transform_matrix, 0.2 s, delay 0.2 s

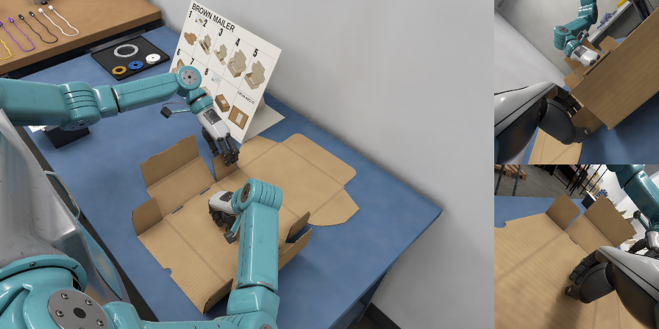R 419 4 818, 1 0 -100, -4 100 0, 12, tips 16 33 124, 21 60 125, 4 61 126. L 530 150 867, 1 -26 -97, -4 96 -26, 35, tips 15 -22 124, 21 -72 126, 4 -72 125. Base. Camera 120 -423 1597, 45 51 -73, 76 -65 0
right matrix: -0.999 -0.041 0.008 0.419 -0.041 0.999 0.001 0.004 -0.008 0.000 -1.000 0.818; gripper: 0.012; thumb: 0.016 0.033 0.124; index: 0.021 0.060 0.125; middle: 0.004 0.061 0.126
left matrix: -0.999 -0.039 0.010 0.530 -0.040 0.965 -0.259 0.150 0.000 -0.259 -0.966 0.867; gripper: 0.035; thumb: 0.015 -0.022 0.124; index: 0.021 -0.072 0.126; middle: 0.004 -0.072 0.125
base: 0.000 0.000 0.000

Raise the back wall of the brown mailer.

right matrix: -0.999 -0.041 0.004 0.418 -0.041 0.999 -0.002 0.003 -0.004 -0.002 -1.000 0.813; gripper: 0.013; thumb: 0.015 0.033 0.124; index: 0.021 0.061 0.125; middle: 0.004 0.060 0.125
left matrix: -0.999 -0.041 0.011 0.531 -0.042 0.966 -0.256 0.151 0.000 -0.257 -0.967 0.866; gripper: 0.036
